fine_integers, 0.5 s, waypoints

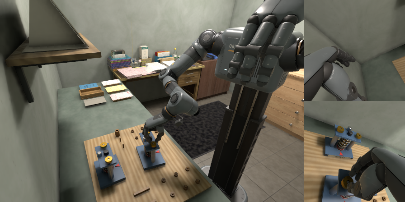R 537 -144 161, 1 2 -100, 67 -74 0, 13, tips 17 32 123, 25 62 124, 6 62 124, -13 41 62. L 579 178 587, 0 0 -100, -100 -1 0, 96, tips 17 13 122, 29 -106 123, 6 -107 125, -18 -107 121. Base. Camera 918 281 674, -57 -66 -48, -76 65 1
53678,-14407,16139,-29199,-11293,-245,1339,1674,3237,12260,2490,6223,12416,560,6228,12355,-1331,4127,6159,57897,17837,58685,22267,-22125,-49,9600,1686,1262,12196,2906,-10596,12349,560,-10688,12460,-1799,-10703,12099,0,0,0

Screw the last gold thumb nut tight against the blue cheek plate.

53869,-14171,16348,-29212,-11322,-201,3042,1714,2395,12324,2574,7007,12415,560,6989,12430,-1337,4009,6641,57980,17982,58611,22261,-22114,-43,9600,1684,1262,12196,2906,-10596,12349,560,-10688,12460,-1799,-10704,12098,0,0,4
